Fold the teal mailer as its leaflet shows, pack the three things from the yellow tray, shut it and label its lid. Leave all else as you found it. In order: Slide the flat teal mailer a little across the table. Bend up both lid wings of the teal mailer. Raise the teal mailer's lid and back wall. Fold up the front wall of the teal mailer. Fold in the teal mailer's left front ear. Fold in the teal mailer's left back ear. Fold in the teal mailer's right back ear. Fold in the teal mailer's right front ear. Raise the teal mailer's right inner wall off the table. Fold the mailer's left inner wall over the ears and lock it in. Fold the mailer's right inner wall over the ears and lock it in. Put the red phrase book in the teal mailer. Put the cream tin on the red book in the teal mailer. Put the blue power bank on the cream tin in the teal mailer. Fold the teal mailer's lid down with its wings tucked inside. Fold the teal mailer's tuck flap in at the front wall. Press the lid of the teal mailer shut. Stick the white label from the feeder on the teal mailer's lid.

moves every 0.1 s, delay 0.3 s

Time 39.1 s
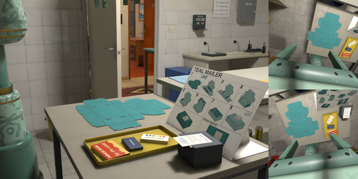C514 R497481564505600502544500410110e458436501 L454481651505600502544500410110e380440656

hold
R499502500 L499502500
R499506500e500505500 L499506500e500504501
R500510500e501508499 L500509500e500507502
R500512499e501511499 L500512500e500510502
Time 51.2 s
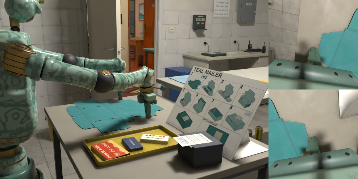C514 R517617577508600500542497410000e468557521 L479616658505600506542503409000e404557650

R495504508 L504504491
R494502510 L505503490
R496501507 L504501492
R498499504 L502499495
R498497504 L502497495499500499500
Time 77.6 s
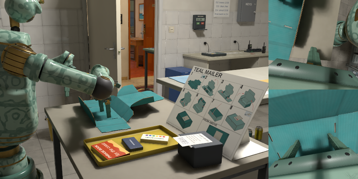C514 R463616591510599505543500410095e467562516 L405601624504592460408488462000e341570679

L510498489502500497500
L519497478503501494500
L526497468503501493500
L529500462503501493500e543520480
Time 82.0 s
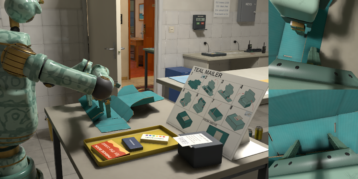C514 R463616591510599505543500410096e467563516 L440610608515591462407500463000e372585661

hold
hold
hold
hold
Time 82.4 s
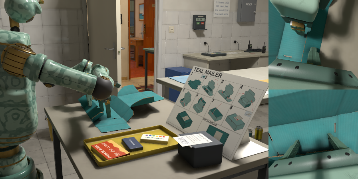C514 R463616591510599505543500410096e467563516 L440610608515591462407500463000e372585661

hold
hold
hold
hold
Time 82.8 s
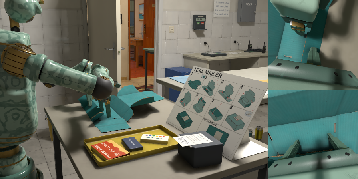C514 R463616591510599505543500410096e467563516 L440610608515591462407500463000e372585661

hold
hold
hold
L502504502500500500500
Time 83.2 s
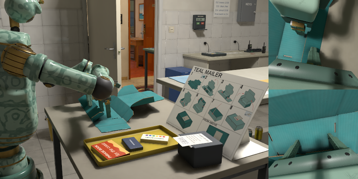C514 R463616591510599505543500410096e467563516 L440610608515591462407500463000e372585661

hold
hold
hold
hold
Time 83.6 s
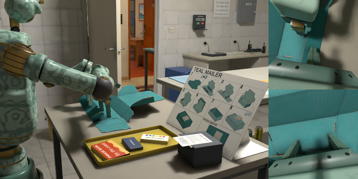C514 R463616591510599505543500410096e467563516 L440610608515591462407499463000e372585661

hold
hold
hold
hold
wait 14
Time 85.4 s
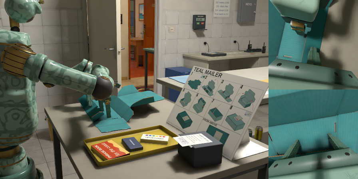C514 R463616591510599505543500410096e467563517 L441610608515591462407500463000e372585661

hold
hold
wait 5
L494495498
L484486495501500500500
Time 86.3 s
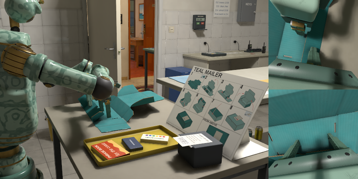C514 R463616591510599505543500410096e467563517 L441610608515591462407500463000e372585661

L470485492502501500500e490493511
L460487493502500501500e484493514
L459486506502500502500e476488520
L462484523e469481526
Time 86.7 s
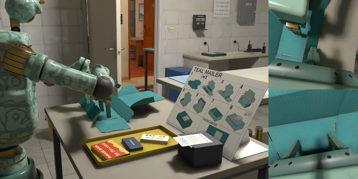C514 R463616591509599505543500410096e467562517 L434605606515592463407501464000e370583664

L468490539499502505500e462479527
L475498548497504509500e462480523
L482502545496504509500
L486503536497503508500
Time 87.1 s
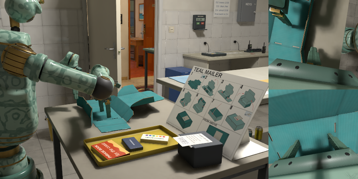C514 R463616591510599505543500410096e467562516 L418600615512593464407498464000e357576674

L492502521
hold
hold
hold
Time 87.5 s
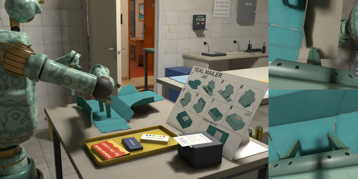C514 R463616591510599505543500410096e467562516 L412601630501592460406487469000e347570679

L502510496502498496500
L503520492504496491500
L503526488504495488500e481527484
L504526488504495488540
L505517493503497491540
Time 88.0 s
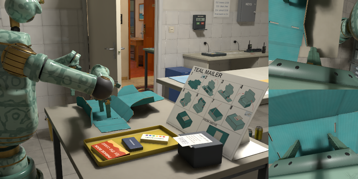C514 R463616591510599505543500410096e467562516 L413604629505592462406492467000e345573677

L509505499502498495540
L522500501501499498528
L535500496
L537501482500501503500
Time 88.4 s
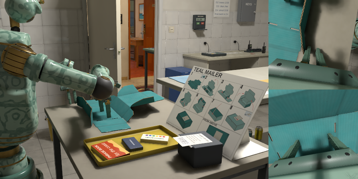C514 R463616591510599505543500410096e467562516 L414612625521592468408507461043e340581672

L531502467499502506500e551508483
L524502458500503506500e549507479
L518501459501502505500e542505479
L511500474
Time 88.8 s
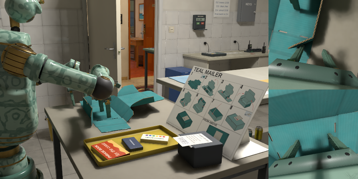C514 R463616591510599504543500410096e467562517 L428612620519593468408505461062e358584667

L504500490
hold
L500500500500500500460
L500500501500500500460
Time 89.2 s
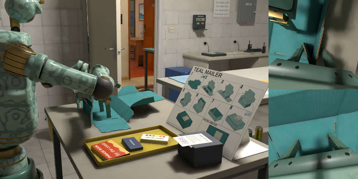C514 R463616591509599504543500410096e467562517 L434613606512594468407500463062e370586661

L500500501500500500468
hold
hold
hold
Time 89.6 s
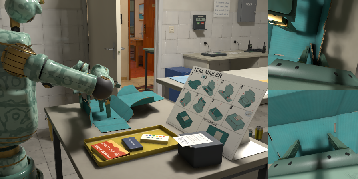C514 R463616591510599505543500410096e467562517 L434613606513594468407500463012e370586661

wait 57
L500500500500500500540
L500500500500500500540
L500500500500500500540
L501500500500500500514
hold
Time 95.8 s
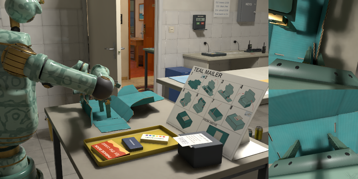C514 R463616591510599505543500410096e467562517 L434613607513594469407500463033e370586661

hold
L499500504499501500500
L491498523498501500500
L484496543497499499500
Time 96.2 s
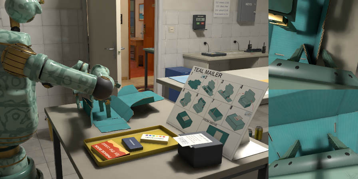C514 R463616591510599505543500410096e467562517 L434613607513594469407500463063e370586661

L483491554497496500500e461487525
L489487554497491502460
L504486545497480504460
L519486536496470505460
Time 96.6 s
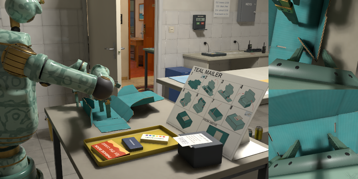C514 R463616591510599505543500410096e467562516 L430611619514593466407500462063e358582669

L526486531496466506476
L527486529495466506500e512489504
L529487525494466506500e514492501
L532489522494465505500e518494499
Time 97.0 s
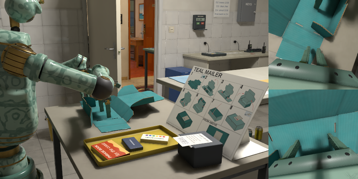C514 R463616591510599505543500410096e467562516 L433605637520592466425492434005e356575675

L536492518494465504500
L540495514492466503500
L542496512492466503500
L543497509492467502500
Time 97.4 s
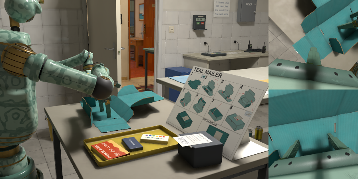C514 R463616591510599505543500410096e467562517 L446600648528591470468479408000e363572674

L544503502492469501500
L541512494494474501500
L527520484497485501500
L509524476499495500500
